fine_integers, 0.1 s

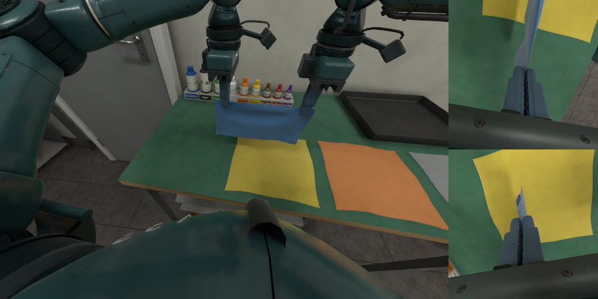R 454 -115 180, 0 0 -100, -100 -1 0, 2. L 450 84 180, -2 -2 -100, -100 0 2, 2. Base. Head 12 49. Camera 106 16 389, 65 13 -75, 20 -98 0
45420,-11485,18015,-22282,22145,-13,242,44970,8372,17991,22076,-22049,-4,229,0,0,0,2010,8498

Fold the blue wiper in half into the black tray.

45442,-11531,17993,-22285,22148,-3,71,44992,8347,17982,22079,-22050,-20,187,173,-2087,-3,2032,8493
